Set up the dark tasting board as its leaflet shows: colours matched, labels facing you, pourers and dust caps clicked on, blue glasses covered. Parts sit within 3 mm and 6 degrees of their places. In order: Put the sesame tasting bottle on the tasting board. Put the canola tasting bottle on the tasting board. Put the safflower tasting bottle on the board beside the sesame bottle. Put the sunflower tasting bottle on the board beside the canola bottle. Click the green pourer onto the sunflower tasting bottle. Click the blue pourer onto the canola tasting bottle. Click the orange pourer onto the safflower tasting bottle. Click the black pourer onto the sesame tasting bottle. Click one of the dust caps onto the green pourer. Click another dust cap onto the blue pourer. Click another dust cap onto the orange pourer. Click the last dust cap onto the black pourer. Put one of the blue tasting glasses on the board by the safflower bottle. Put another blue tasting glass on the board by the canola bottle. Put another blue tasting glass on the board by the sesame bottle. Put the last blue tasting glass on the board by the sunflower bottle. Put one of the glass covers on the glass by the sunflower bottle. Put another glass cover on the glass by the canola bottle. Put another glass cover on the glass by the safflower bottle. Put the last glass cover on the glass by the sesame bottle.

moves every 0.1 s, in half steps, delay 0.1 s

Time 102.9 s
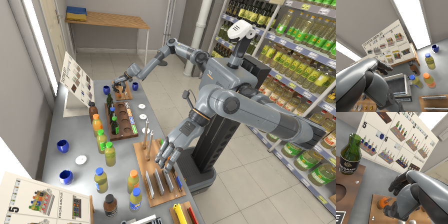C540 R436688513500600500400500506036t517521623i526573624m506573624r487540566e526604565 L521613329500600500569500573096t517513622i529394623m506393625r482393621e626582340

R499526501
R500522500
R500514500
R500510500t500503500i500499500m500497500
Rt500505500i500497500m500495500
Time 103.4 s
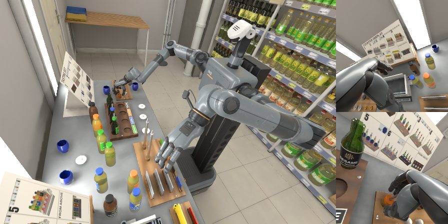C540 R436695513500600500400500506036t517521623i526573624m506573624r487540566e525608563 L521613329500600500569500573096t517513622i529394623m506393625r482393621e626582340

R501504499
Rt500504500i500497500m500495500
Rt500503500i500497500m500495500
Ri500497501m500495500
Rt500503501i500497501m500495500
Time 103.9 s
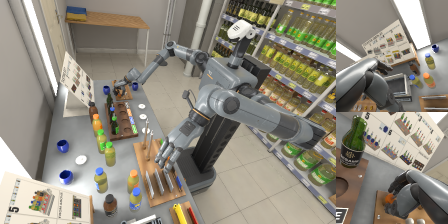C540 R436696513500600500400500506025t517526623i526569624m506566625r487540566e525609563 L521613329500600500569500573096t517513622i529394623m506393625r482393621e626582340

Ri500496500m500495500
Rt500498500i499494500m500500499
Ri499494500m500501500
Ri500495500
Rt500503500i500499500m500499500
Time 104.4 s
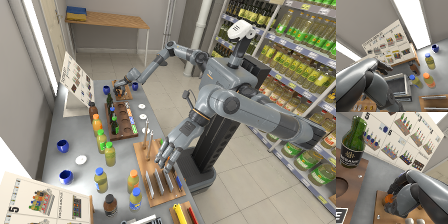C540 R436696513500600500400500506021t517525624i525563625m506564625r487540566e525609563 L521613329500600500569500573096t517513622i529394623m506393625r482393621e626582340

Rt501509499i500497499m500496499r500500499
R501500501t501511498i500496498m500495498r500500497
Ri500495498
Rt501511497i500494498m500495498r500500497
R500500503t501512497i499493498r500500497
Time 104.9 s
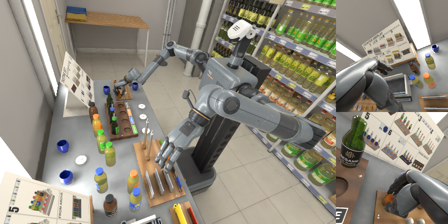C540 R436696513500600500400500506018t517528623i525562625m506562624r487540563e525609563 L521613329500600500569500573096t517513622i529394623m506393625r482393621e626582340

Rt501513497i499492498m500494498
Rr500500497
Rr500500497
hold
R501496501
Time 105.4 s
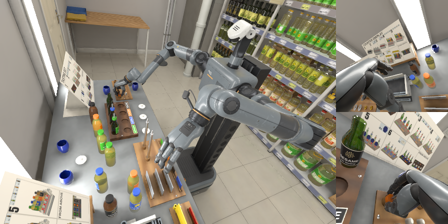C540 R436696513500600500400500506017t517528624i525562625m506562625r487540559e525609563 L521613329500600500569500573096t517513622i529394623m506393625r482393621e626582340

R501488501r500501498
R500472497t501514496m500494497
R501450493t501513496r500501499
R500432483r500502499
R500424466
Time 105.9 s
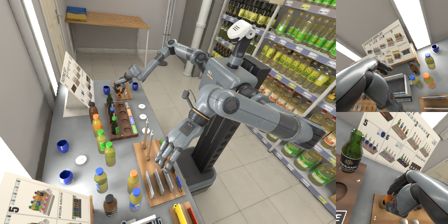C540 R436688512499600500400499506016t517529623i525562625m506562624r487541557e526606565 L521613329500600500569500573096t517513622i529394623m506393625r482393621e626582340

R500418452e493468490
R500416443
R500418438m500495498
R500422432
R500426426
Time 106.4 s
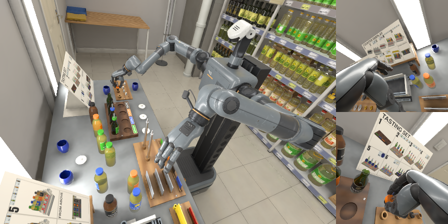C540 R436664496499600500400499506016t517529623i525562625m506562624r486543556e523598561 L521613329500600500569500573096t517513622i529394623m506393625r482393621e626582340

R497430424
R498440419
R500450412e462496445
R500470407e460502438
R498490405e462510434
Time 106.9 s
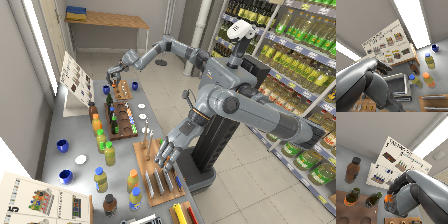C540 R436650474500600500400500506016t517529623i525562625m506562624r486543556e513598548 L521613329500600500569500573096t517513622i529394623m506393625r482393621e626583340

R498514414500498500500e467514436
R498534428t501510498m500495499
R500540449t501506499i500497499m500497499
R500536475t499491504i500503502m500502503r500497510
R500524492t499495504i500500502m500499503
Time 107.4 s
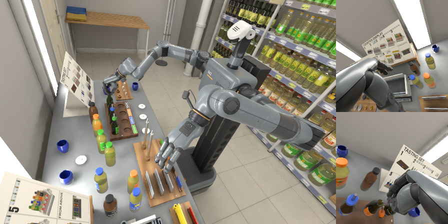C540 R436656457500600500400500505000t518542620i524555623m506555622r486543557e508602536 L521614329500600500569500573096t517513622i529394623m506393625r482393621e626583340

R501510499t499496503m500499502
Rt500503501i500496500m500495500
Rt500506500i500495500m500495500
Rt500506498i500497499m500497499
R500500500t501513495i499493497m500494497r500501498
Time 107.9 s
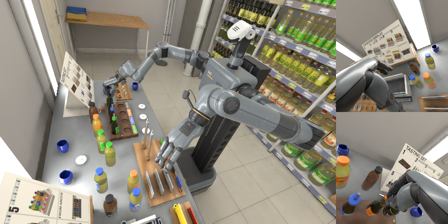C540 R436658457500600500400500505000t517539624i524553625m506552625r487540566e507603535 L521613329500600500569500573096t517513622i529394623m506393625r482393621e626583340

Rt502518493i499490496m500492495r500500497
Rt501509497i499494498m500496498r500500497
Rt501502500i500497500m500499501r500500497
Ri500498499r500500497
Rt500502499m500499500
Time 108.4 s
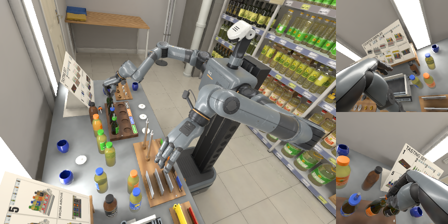C540 R436659457500600500400500505000t517542623i524552625m506550624r487540562e507603535 L521613329500600500569500573096t517513622i529394623m506393625r482393621e626583340

Rt500503499i500498499r500501498
Rr500501500
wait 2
Rt500501500i500501501m500499499
Rt499488502i501516503m500493491
Rt499471503i503533503m500488474r500500502
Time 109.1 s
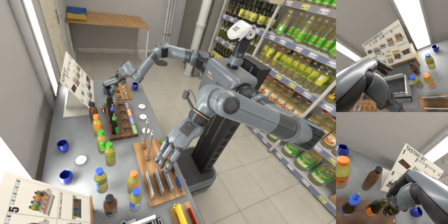C540 R436659456500600500400500505000t517541623i524553625m506550624r487541561e507603535 L521613329500600500569500573096t517513622i529394623m506393625r482393621e626583340

Rt497456500i504546498m500492459r500499504
Rt501459498i503535497m500501462r500499505
Rt502472496i502523495
Rt502485497r500500502
Rm500501497
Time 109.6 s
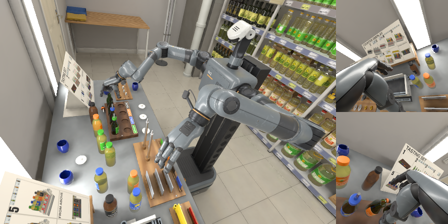C540 R436659456500600500400500505065t517491623i529603625m506543577r487540566e507603535 L521613329500600500569500573096t517513622i529394623m506393625r482393621e626583340

hold
hold
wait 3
R500498500
R500488500
R500476500
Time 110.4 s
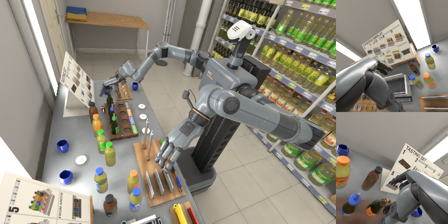C540 R436658456500600500400500505069t517488622i529603625m506544575r487540566e507603535 L521613329500600500569500573096t517513622i529394623m506393625r482393621e626583340

R500458500
R501446501
R503452500
R501468499
R500484500
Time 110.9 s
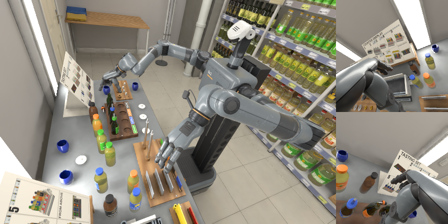C540 R436647456500600500400500505069t517487622i529603625m506544575r487540566e507600535 L522613329500600500569500573096t517513622i529394623m506393625r482393621e626583340

hold
hold
R500500500
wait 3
R499500499
hold
hold
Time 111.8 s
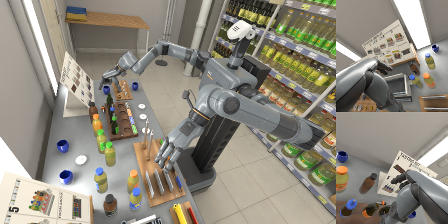C540 R436646456500600500400500505069t517487622i529603625m506544575r487540566e507599535 L521613329500600500569500573096t517513622i529394623m506393625r482393621e626583340

hold
hold
B505500506
B516500521
R497502497 L497502497 B530501540
R493506490 L494506492 B540502553
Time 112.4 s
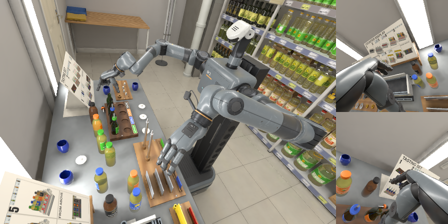C540 R433645449499600499400499502069t517487622i529603625m506544575r487540566e503599531 L524612325500600500566500575096t517513622i529394623m506393625r482393621e626583340

B542502556
R497502492 B538502548
B527501534
B512500514
R507492516 L506492514
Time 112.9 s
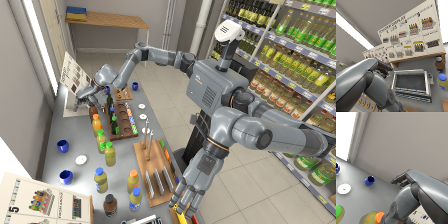C540 R421647406500600501401500484069t517487622i529603625m506544575r487540566e476599500 L532614300501600501552499585096t517513622i529394623m506393625r482393621e633583335

hold
hold
hold
L496506490
hold
